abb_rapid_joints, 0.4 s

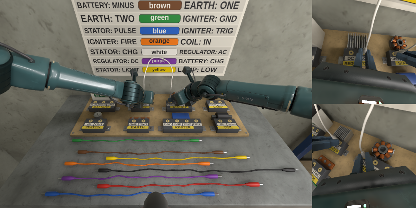R joints 83 34 -99 84 -109 31 20, 630 -73 61, 56 48 -68, 65 -76 0, 10. L joints 101 17 -125 88 -134 43 93, 629 51 62, 72 -14 -68, -18 -98 1, 10. Torso joints 350. Base. Head 0 40. Camera 113 0 467, 77 0 -64, 0 -100 0
T_ROB_R: MoveAbsJ [83.3,34.0,-98.9,84.0,-108.8,30.9,19.6], vmax, fine, tool0;
T_ROB_R: g_MoveTo 9.9;
T_ROB_L: MoveAbsJ [101.4,16.9,-125.5,87.8,-134.1,43.1,92.5], vmax, fine, tool0;
T_ROB_L: g_MoveTo 9.9;
Set_torso [349.6];
Set_base [0.0,0.0,0.0];
Set_head [-0.1,40.1];

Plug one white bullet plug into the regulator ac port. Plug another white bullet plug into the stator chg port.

T_ROB_R: MoveAbsJ [81.5,32.4,-99.6,81.0,-107.9,30.4,17.7], vmax, fine, tool0;
T_ROB_R: g_MoveTo 0.4;
T_ROB_L: MoveAbsJ [98.7,15.6,-126.0,84.5,-133.1,41.8,90.9], vmax, fine, tool0;
T_ROB_L: g_MoveTo 0.0;
Set_torso [348.3];
Set_base [0.1,-0.1,0.0];
